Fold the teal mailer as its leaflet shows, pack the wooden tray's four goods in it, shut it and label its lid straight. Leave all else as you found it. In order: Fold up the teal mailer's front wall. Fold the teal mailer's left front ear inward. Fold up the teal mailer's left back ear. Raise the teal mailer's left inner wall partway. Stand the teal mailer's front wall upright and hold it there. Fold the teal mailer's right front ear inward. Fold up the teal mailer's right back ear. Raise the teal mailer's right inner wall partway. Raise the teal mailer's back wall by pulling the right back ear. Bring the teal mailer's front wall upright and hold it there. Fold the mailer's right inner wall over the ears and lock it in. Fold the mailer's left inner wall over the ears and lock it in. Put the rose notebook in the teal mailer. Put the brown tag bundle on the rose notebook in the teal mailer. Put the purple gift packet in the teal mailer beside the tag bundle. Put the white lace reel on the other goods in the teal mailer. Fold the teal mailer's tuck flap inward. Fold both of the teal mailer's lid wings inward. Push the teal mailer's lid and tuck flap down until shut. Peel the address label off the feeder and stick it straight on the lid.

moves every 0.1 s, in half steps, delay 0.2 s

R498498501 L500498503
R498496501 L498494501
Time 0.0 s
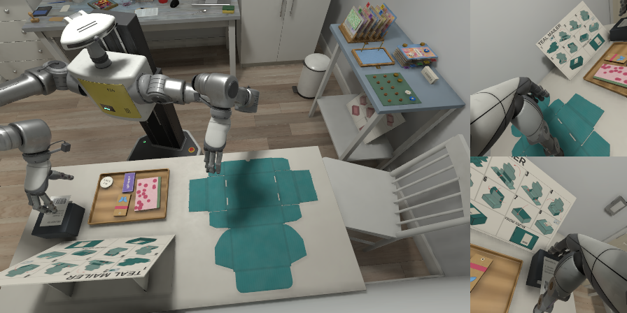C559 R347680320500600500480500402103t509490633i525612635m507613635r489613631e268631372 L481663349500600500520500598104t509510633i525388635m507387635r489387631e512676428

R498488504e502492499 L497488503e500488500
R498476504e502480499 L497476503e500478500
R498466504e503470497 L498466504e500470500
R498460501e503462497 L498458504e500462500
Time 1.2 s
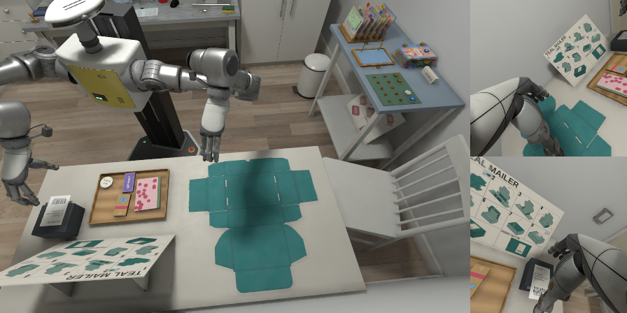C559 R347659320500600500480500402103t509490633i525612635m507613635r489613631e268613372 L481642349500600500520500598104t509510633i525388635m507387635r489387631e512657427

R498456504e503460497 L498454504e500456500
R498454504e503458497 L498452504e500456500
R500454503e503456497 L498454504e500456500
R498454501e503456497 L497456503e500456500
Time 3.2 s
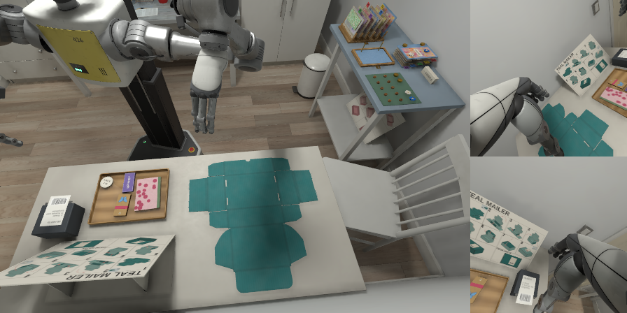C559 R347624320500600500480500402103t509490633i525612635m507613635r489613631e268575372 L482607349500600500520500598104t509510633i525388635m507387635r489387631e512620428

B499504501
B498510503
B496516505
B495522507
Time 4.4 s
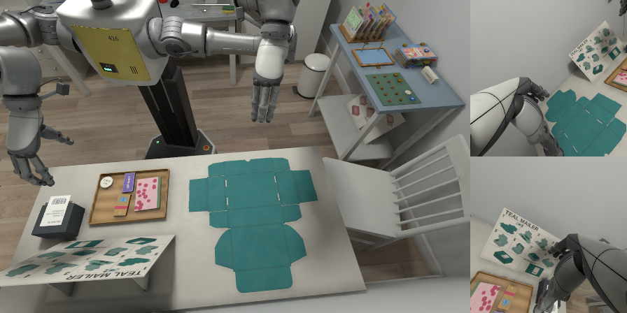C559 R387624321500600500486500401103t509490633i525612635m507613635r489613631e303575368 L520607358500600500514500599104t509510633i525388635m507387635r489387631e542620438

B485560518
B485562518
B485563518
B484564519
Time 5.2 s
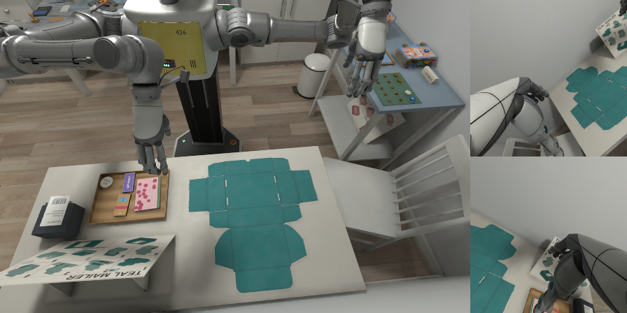C559 R458624329500600500497500400103t509490633i525612635m507613635r489613631e367575366 L585607380500600500503500600104t509510633i525388635m507387635r489387631e598620461

B486557517
B487554516
B488551515
B489547513
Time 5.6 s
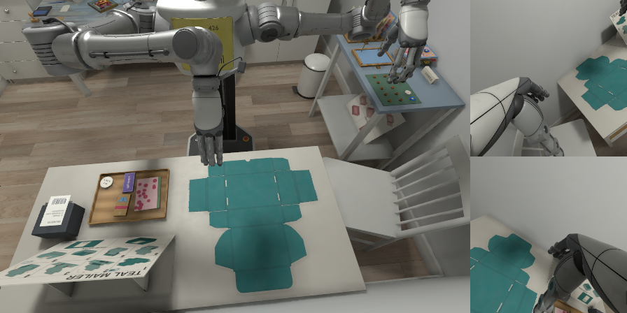C559 R491624336500600500502500400103t509490633i525612635m507613635r489613631e399575368 L616607394500600500498500600104t509510633i525388635m507387635r489387631e624620475

B490542512
B491537511
B492532510
B494526508
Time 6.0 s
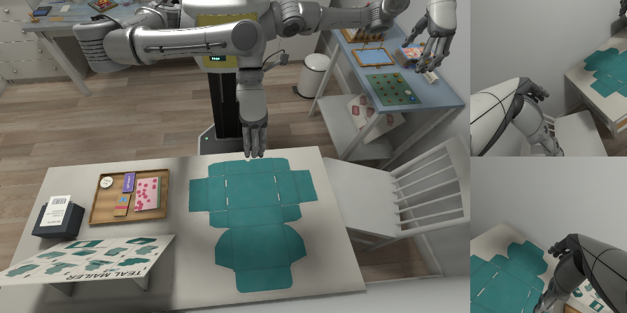C559 R516624342500600500506500400103t509490633i525612635m507613635r489613631e424575371 L639607404500600500494500600104t509510633i525388635m507387635r489387631e645620487

B495520506
B497515504
B498509502
hold
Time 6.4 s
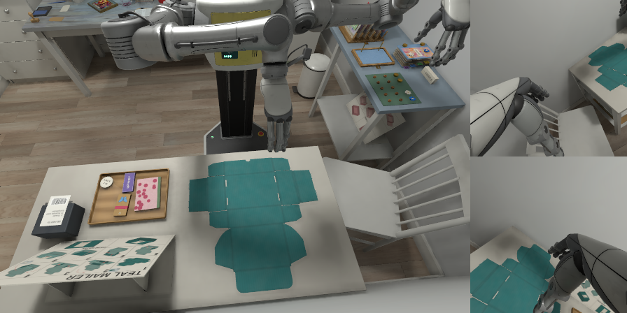C559 R530624346500600500508500400103t509490633i525612635m507613635r489613631e438575373 L651607411500600500492500600104t509510633i525388635m507387635r489387631e656620494

hold
hold
hold
hold
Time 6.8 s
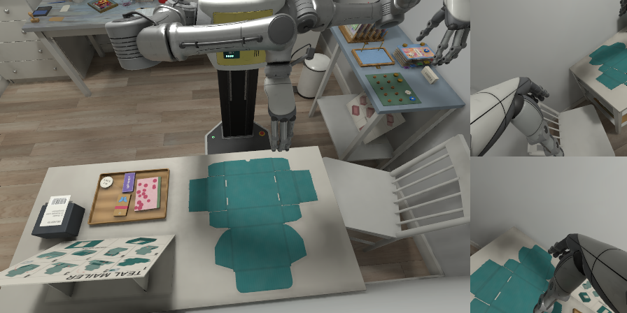C559 R531624346500600500508500400103t509490633i525612635m507613635r489613631e441575373 L652606411500600500492500600104t509510633i525388635m507387635r489387631e659620495

hold
Li499500500m500504500
Li497500500m499525496r499517501
Li494500500m499554477r499546491
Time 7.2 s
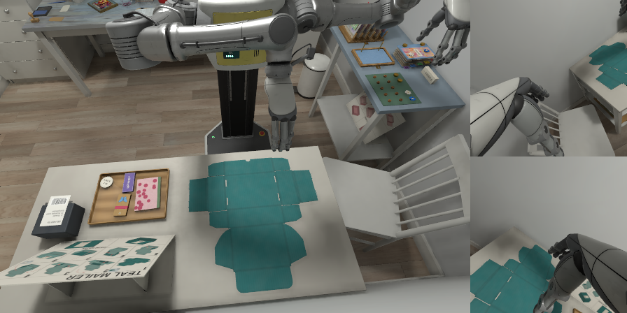C559 R532624346500600500508500400103t509490633i525612635m507613635r489613631e441575373 L652607412500600500492500600104t509510633i525388635m507388635r489387631e659620496

Li493500500m500556458r500566460
Lm501534455r501548443
Lm501512473r502520453
Lm501503490
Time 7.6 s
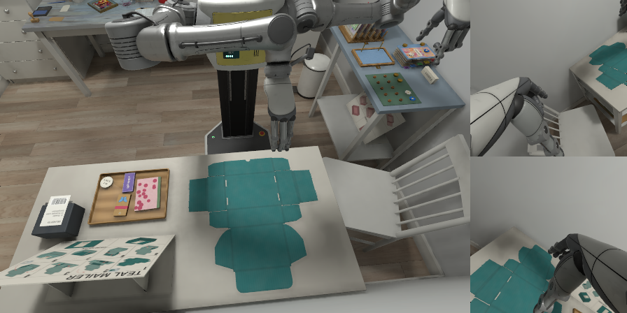C559 R531624346500600500508500400103t509490633i525612635m507613635r489613631e441575373 L652606412500600500492500600077t509510633i518388634m505447603r488449606e659620496

Lm500501494
Lr500500498
Ri499500500m500496500 Lm500500496
Ri497500500m499475496r499483501
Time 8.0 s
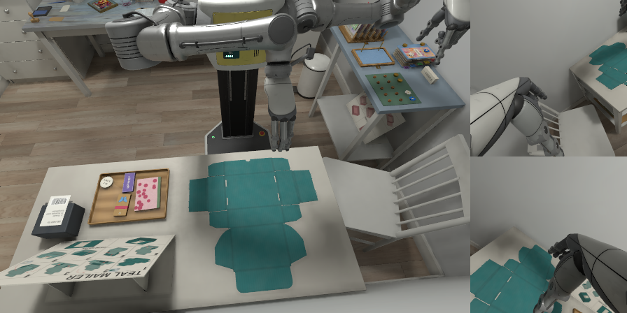C559 R531624346500600500508500400103t509490633i525612635m507613635r489613631e441575373 L652606412500600500492500600073t509510633i517389635m507453583r490457572e659620496

Ri494500500m499446477r499454491
Ri493500499m500444458r500435460
Rm501466455r501452443
Rm501488473r502480453
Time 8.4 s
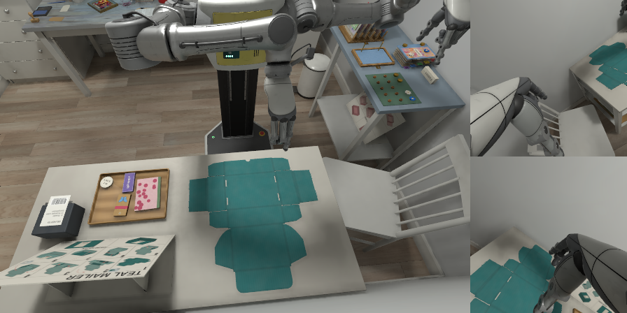C559 R531624346500600500508500400084t509490633i520612635m506569622r488578627e441575373 L652606412500600500492500600073t509510633i517389635m507453580r489457571e659620496

Rm501497490
Rm500499493
Rr500500498
hold
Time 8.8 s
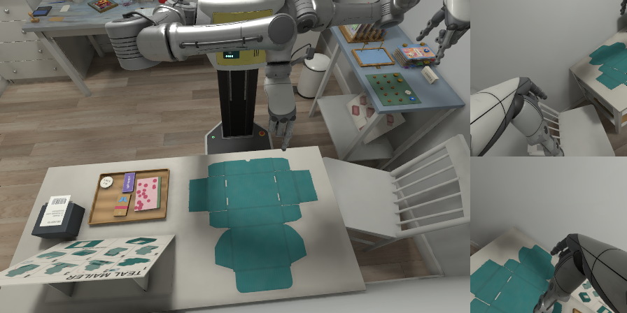C559 R531624346500600500508500400073t509490633i517612634m507547585r489543572e441575373 L652606412500600500492500600073t509510633i517389635m507453580r489457571e659620496

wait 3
R498500504502500499500
R500506513508500494500
R505514525515502487500e493514495
R509520536523502481500e491518495
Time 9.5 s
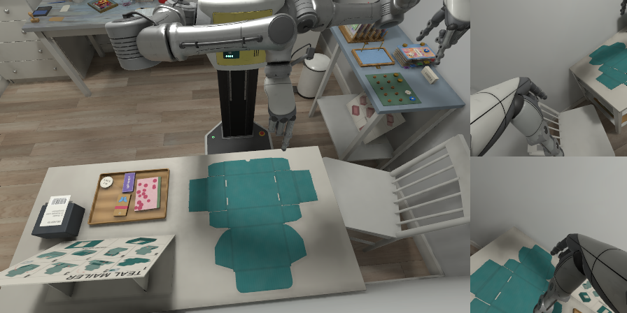C559 R531624346500600501508501400074t509490633i517612634m506548580r489543571e441575373 L652606412500600500492500600073t509510633i517389635m507453580r489457571e659620496

R517520548532504476500e486524493
R521520560541506471500e482534491
R525516571549510465500e477542491
R527506579558514460500e470546491
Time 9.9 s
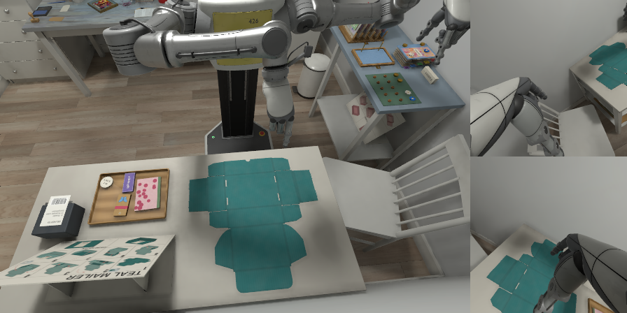C559 R535628354513598517508516402074t509490633i517612634m506548580r489543571e438579372 L652606412500600500492500600073t509510633i517389635m507453580r489457571e659620496

R526488582568518457500e465552492
R526470582578524453500e459556495
R523450572585532453500e456562497
R519430554594538454500e453566500
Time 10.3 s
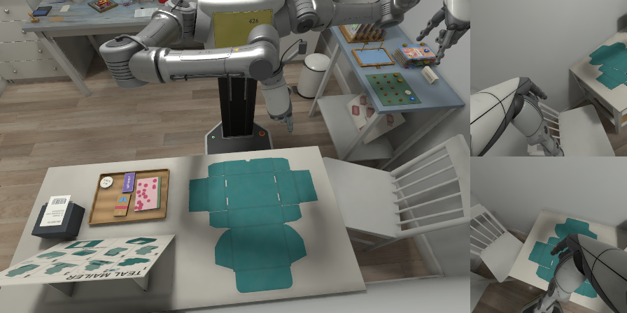C559 R542628371541576550508552415074t509490633i517612634m506548580r489543571e432587370 L652606412500600500492500600073t509510633i517389635m507453580r489457571e659620496

R513414531604542456500e453572503
R503402500613546458500e451578507
R495398465619550462500e452580508
R490398428626552464500e461576512
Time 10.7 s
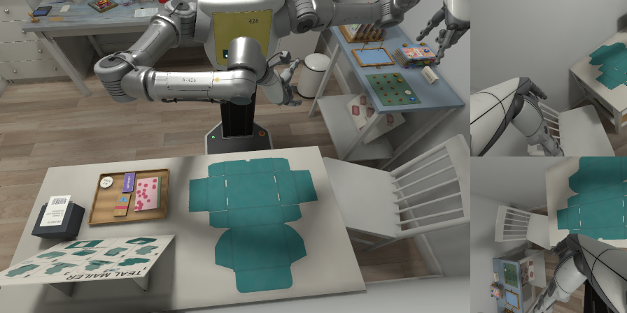C559 R549612383574515565515591462074t509490633i517612634m506548580r489543571e422599371 L652606412500600500492500600073t509510633i517389635m507453580r489457571e659620496

R487406394631556464500e471570511
R484430365637560468500e476566512
R482466349639558473500e489566509
R475508344638556479500e498558507
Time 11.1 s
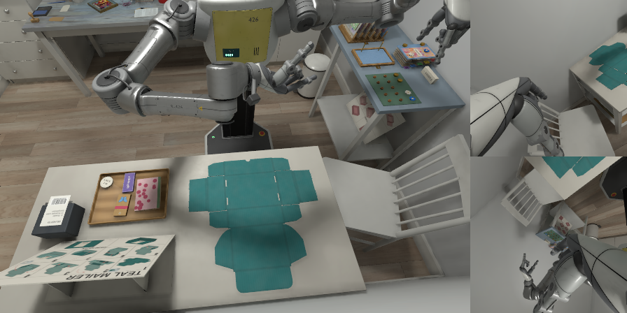C559 R548588367587453514540584537074t509490633i517612634m506548580r489543571e413613373 L652606411500600500492500600073t509510633i517389635m507453580r489457571e658620496

R466556355637554483500
R458598374634550490500e498554510
R454634400631546495500
R453662430625544503500
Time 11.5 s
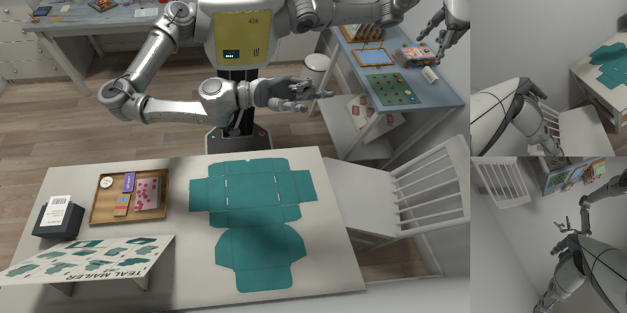C559 R543590331568469434572516567074t509490633i517612634m506548580r489543571e411624375 L652606412500600500492500600073t509510633i517389635m507453580r489457571e659620496

R447672455619544508500e496542511
R442674480611542512500e495540512
R436670504601540515500e495534512
R430660519591538519500e492528512
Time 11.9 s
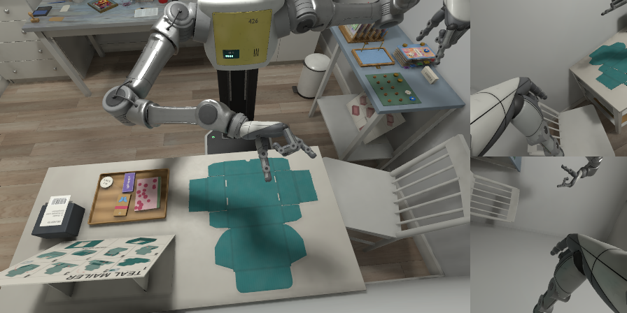C559 R532625313542542420590467530074t509490633i517612634m506548580r489543571e410633377 L652606412500600500492500600073t509510633i517389635m507453580r489457571e659620496

R425648528582534521500e489522512
R424630534573530520500e489520512
R428606536562528519500e489516512
R437584534550522516500e489510509
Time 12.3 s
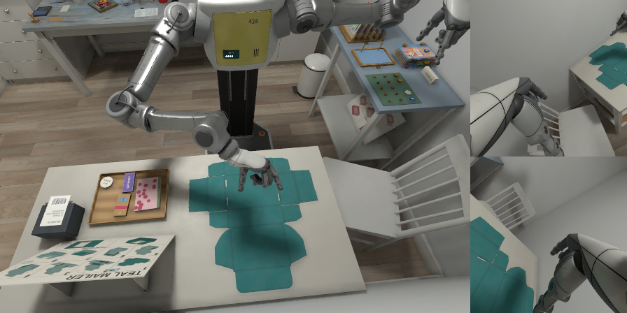C559 R516662318517589459595474482074t509490633i517612634m506548580r489543571e407640381 L652606412500600500492500600073t509510633i517389635m507453580r489457571e659620496

R450560528537516513500e492506506
R467538520526512510500
R482518510
R493504504504502502500
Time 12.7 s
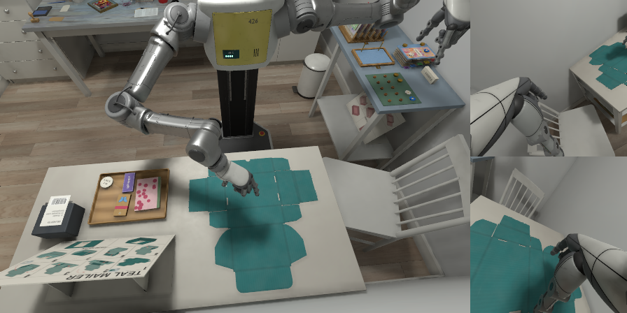C559 R503682326502600494592496460074t509490633i517612634m506548580r489543571e403643384 L652606412500600500492500600073t509510633i517389635m507453580r489457571e659620496

hold
hold
hold
hold
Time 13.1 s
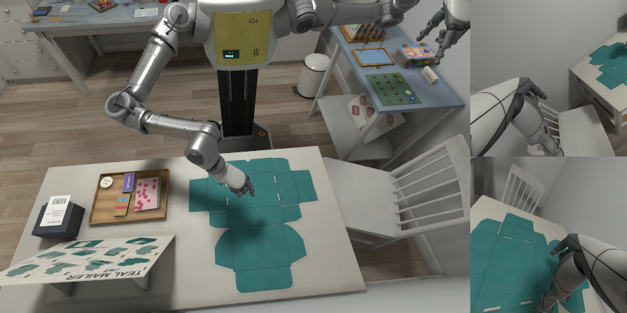C559 R500685327500600500590500457074t509490633i517612634m506548580r489543571e403643384 L652606412500600500492500600073t509510633i517389635m507453580r489457571e659620496

hold
R497498503
R497496503
hold
R497498503
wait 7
L497504500501498502500
L496512495501496504500e501508494
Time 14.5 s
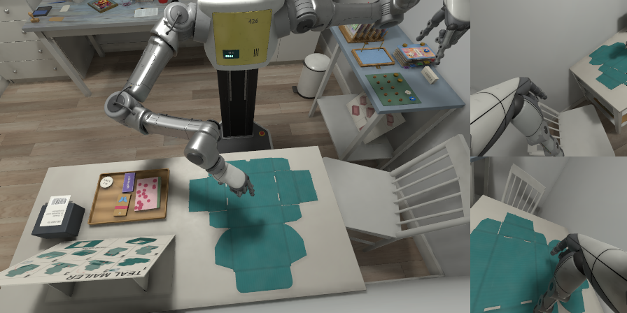C559 R500685328500600500591500457074t509490633i517612634m506548580r489543571e403643384 L652606412500600500492500600073t509510633i517389635m507453580r489457571e659620496

L494520492502494506500e501514492
L493530488505492509500e500518482
L490536482506490511500e501522479
L487546477506490513500e499528477
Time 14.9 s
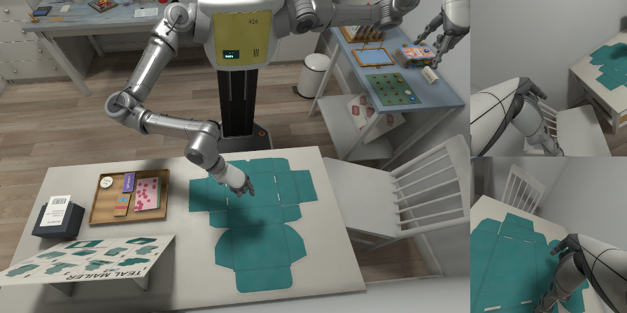C559 R500685328500600500591500457074t509490633i517612634m506548580r489543571e403643384 L652610410496600502488498599073t509510633i517389635m507453580r489457571e659622495

L481554471507488515500e500534474
L475560466510486515500e499536467
L468566461511484517500e497540459
L459570456511484517500e494544455
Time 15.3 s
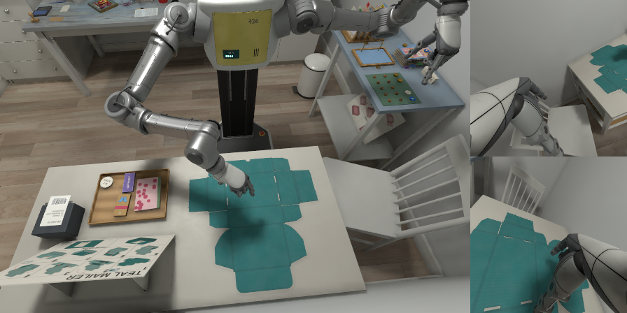C559 R500685328500600500591500457074t509490633i517612634m506548580r489543571e403643384 L648621404485599507480490598073t509510633i517389635m507453580r489457571e659628490

L449574451513486515500e492546447
L437576446514486517500e490548441
L423576442514486517500e486548433
L412574440514488514500e482546424
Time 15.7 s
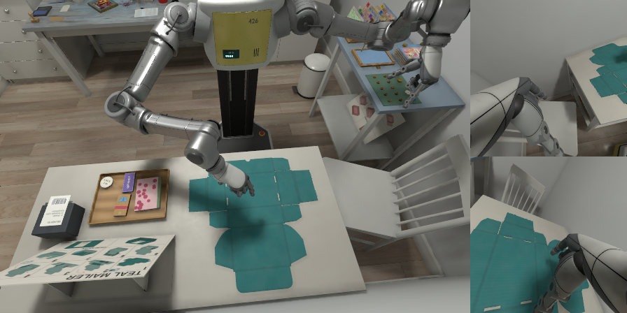C559 R500685328500600500591500457074t509490633i517612634m506548580r489543571e403643384 L639637394472595515472477593073t509510633i517389635m507453580r489457571e657637481

L399572441515488511500e478544417
L386568441515490509500e473540411
L375562443515492506500e468536405
L364558449513494503500e463530401
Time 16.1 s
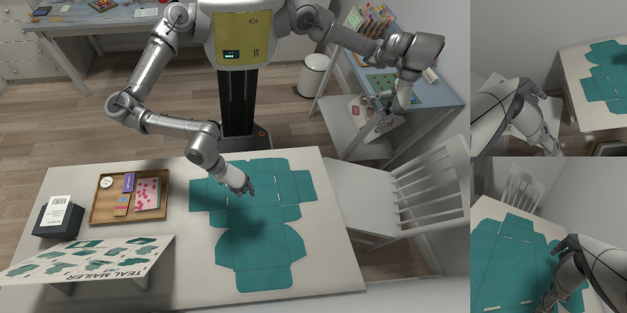C559 R500685328500600500591500457074t509490633i517612634m506548580r489543571e403643384 L619653381461589523466463586073t509510633i517389635m507453580r489457571e654647465

L358552457512494498500e457524398
L353546466509496495500e453514396
L351540473506496492500e450504396
L352536484502498490500e443498397
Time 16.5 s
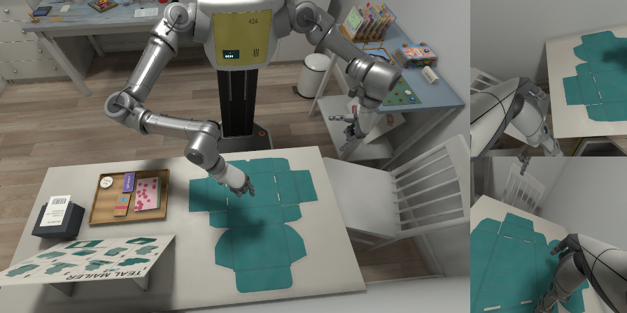C559 R500685328500600500591500457074t509490633i517612634m506548580r489543571e403643384 L590666371460586531463453580073t509510633i517389635m507453580r489457571e646653444

L357532496500500487500e440490399
L365530506497500484500e437482402
L377526514493500482500e435474409
L387524521490502482500e434468414
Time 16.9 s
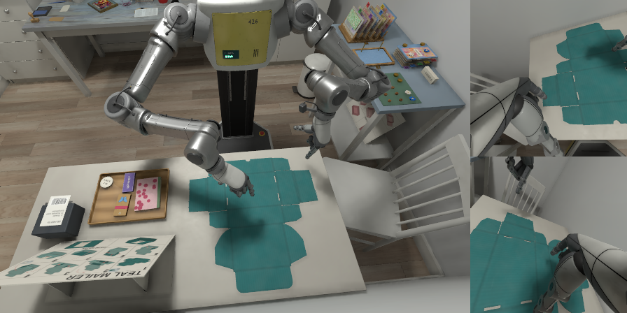C559 R500685328500600500591500457074t509490633i517612634m506548580r489543571e403643384 L559674368468589533458455579073t509510633i517389635m507453580r489457571e634652422

L402526526488502482500e435462421
L419526528486502480500e436458429
L433522529485504481500e437454436
L446522529483504483500e440450443
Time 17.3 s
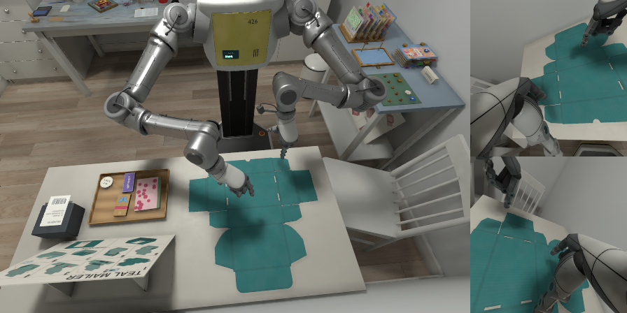C559 R500685328500600500591500457074t509490633i517612634m506548580r489543571e403643384 L537680372482595526453468582073t509510633i517389635m507453580r489457571e620645403

L460522527482504484500e442452452
L472518526482504484500e444450458
L482516522482504484500e449454464
L490514516481502487500e455456470
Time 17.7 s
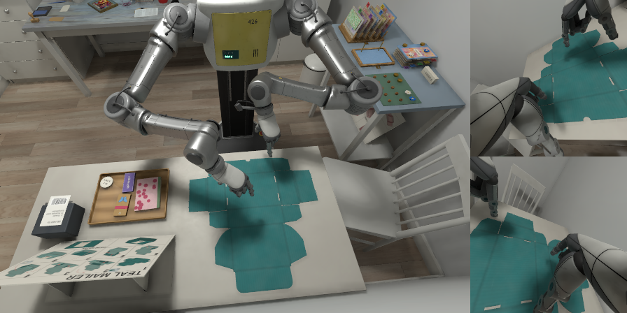C559 R500685328500600500591500457074t509490633i517612634m506548580r489543571e403643384 L527686377496599513452486587073t509510633i517389635m507453580r489457571e606635390

L497512513483502488500e458456475
L502508512484504490500e465458480
L505504509487504490500e469464484
L505504506488502492500e474472488
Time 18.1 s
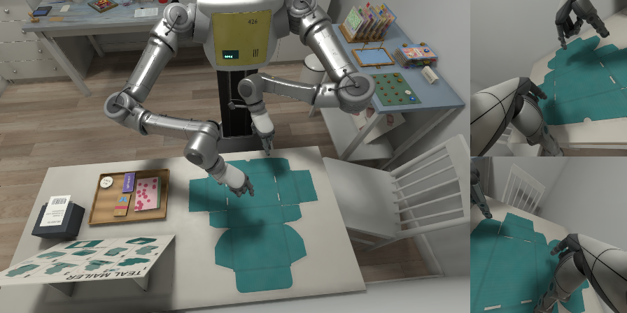C559 R500685328500600500591500457074t509490633i517612634m506548580r489543571e403643384 L525689380506600499453503588073t509510633i517389635m507453580r489457571e595625384

L505502503489502493500e480478491
L505500503492502496500e486476493
L505500503495502497500
hold
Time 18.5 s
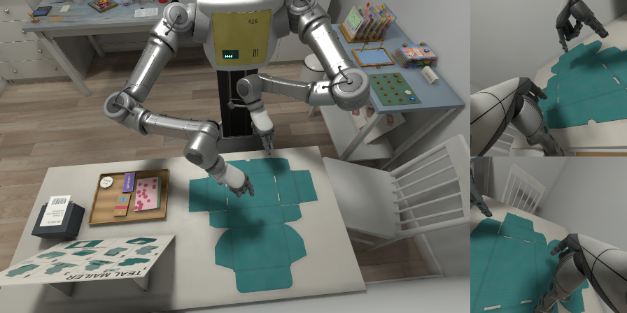C559 R500685328500600500591500457074t509490633i517612634m506548580r489543571e403643384 L526690380511599490456514589073t509510633i517389635m507453580r489457571e589619381

hold
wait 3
L501498504
hold
hold
